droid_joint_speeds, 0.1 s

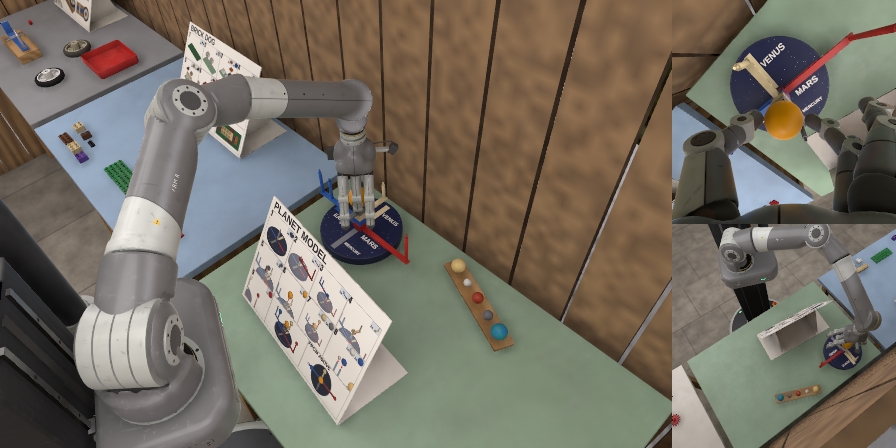R joints -72 72 -53 71 33 77 105, 543 457 910, -2 -5 -100, -35 -93 6, 57, tips 0 -41 175, 30 103 171, 0 39 178, -30 103 171. Torso joints 861. Base. Camera 266 -456 1881, 15 65 -75, 94 -32 -9

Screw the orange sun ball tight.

[0.12, -0.25, 0.44, 0.13, -0.32, -0.46, -1.66, 0.60, 0.000, 0.000, 0.000, 0.000, 0.072, -0.048, 0.000, 0.000, 0.000, 0.000, 0.072, -0.048, 0.000, 0.000, 0.000, 0.00]
